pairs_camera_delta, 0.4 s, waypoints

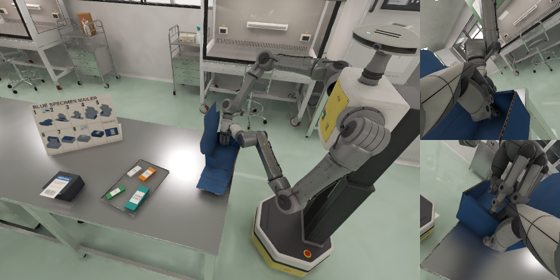R 105 13 1304, -4 80 60, -22 58 -78, 7, tips 17 39 134, 25 63 136, 6 62 135, -11 64 131. L 142 -25 1242, -15 38 91, 25 91 -34, 0, tips 22 -48 87, 18 -57 136, 7 -47 80, -11 -43 71. Base. Camera 894, 3 -75 -66

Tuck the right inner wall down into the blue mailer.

R: position x=-2 y=+0 z=+0 rotation rx=+0.2 ry=+0.0 rz=-0.1 grip=-7 thumb thumb_x=-2 thumb_y=+5 thumb_z=-1 index index_x=+0 index_y=-1 index_z=-1 middle middle_x=+0 middle_y=+0 middle_z=+0 ring ring_x=+0 ring_y=-1 ring_z=+0 | L: position x=-5 y=-5 z=-5 rotation rx=-1.9 ry=+0.1 rz=-0.8 grip=+1 thumb thumb_x=+0 thumb_y=-1 thumb_z=+0 index index_x=+0 index_y=+8 index_z=-3 middle middle_x=+0 middle_y=+0 middle_z=+0 ring ring_x=+0 ring_y=+0 ring_z=+0 | base forward=+0 left=+0 turn_left=+0.0
